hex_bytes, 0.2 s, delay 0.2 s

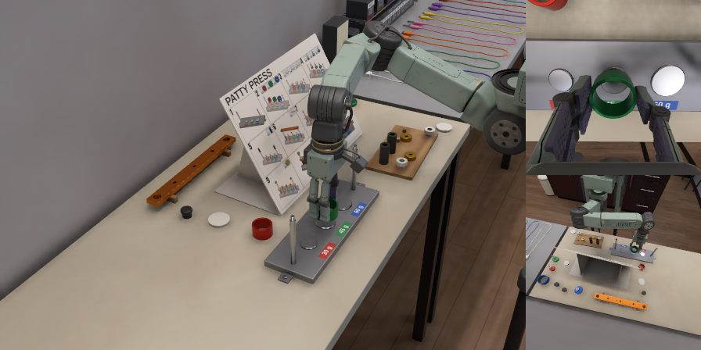R 102 826 1088, 0 100 0, 51 0 86, 51. Base. Camera 1756, -2 56 83, 100 4 0

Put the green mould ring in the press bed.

8047FD8B080080080099E800800800
